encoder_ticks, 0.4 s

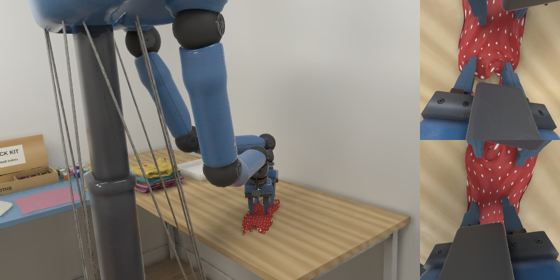R joints -41 7 81 6 -74 -23, 408 95 820, 12 23 -97, 89 -46 0, 42. L joints -3 14 71 11 -96 -136, 474 156 820, -20 -17 -96, -66 75 0, 48. Torso joints 777. Base. Camera -304 -1041 1368, 42 88 -20, 89 -44 -7
1586,2128,2966,2116,1210,1788,42,2017,2212,2853,2168,952,506,48,777,0,0,2048

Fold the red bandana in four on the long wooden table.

1585,2135,2937,2117,1230,1787,42,2018,2214,2837,2168,965,503,48,777,0,0,2048
